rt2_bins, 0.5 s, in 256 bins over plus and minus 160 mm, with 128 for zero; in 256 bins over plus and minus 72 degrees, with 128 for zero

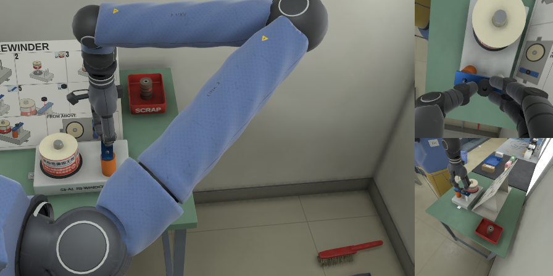R 557 -129 147, 0 0 -100, 91 41 0, 19, tips 0 -22 176, 15 19 178, -15 19 178. Camera -440 -446 1203, 70 4 -71, 12 -99 7

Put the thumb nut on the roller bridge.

0 130 128 132 128 128 147 209 128 113 132 128 139 131 128 138 130
